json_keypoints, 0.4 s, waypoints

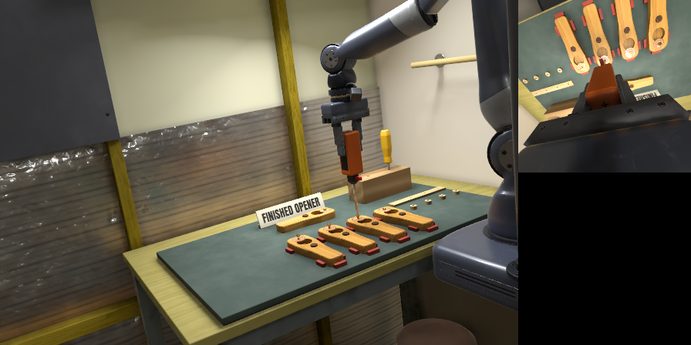R 411 157 222, 0 0 -100, -1 100 0, 42. Base. Camera -534 847 437, 89 -41 -20, -44 -88 -15
{"arm": {"points": [411.4, 156.9, 342.5, 411.2, 125.8, 222.5, 410.6, 187.6, 222.4]}, "base": [0.0, 0.0, 0.000]}

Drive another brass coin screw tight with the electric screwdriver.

{"arm": {"points": [409.5, 155.7, 334.5, 410.1, 130.5, 214.4, 409.2, 182.4, 214.7]}}
